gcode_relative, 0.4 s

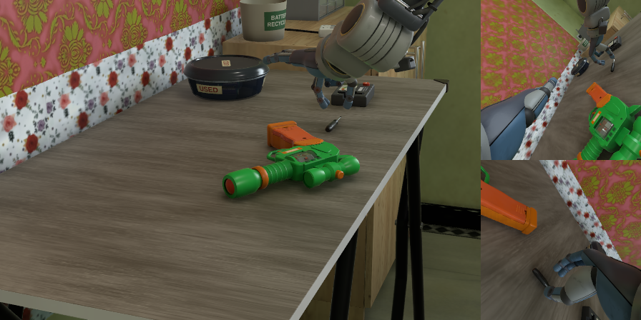R 784 -293 53, -2 -9 -100, 98 -19 0, 28, tips 12 19 105, 20 59 106, 5 60 105, -9 34 55. L 804 14 137, 28 -32 -91, -58 69 -43, 24, tips 47 -87 62, 22 -119 84, 3 -128 85, -15 -122 82. Camera 664 1171 446, 19 -93 -33, -98 -20 -2

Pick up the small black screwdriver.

T1 G91 G1 X3.3 Y-2.7 Z-17.0 A0.0 B0.1 C0.5 S28.0
T2 G91 G1 X0.0 Y-0.1 Z0.4 A0.0 B0.0 C0.0 S24.2
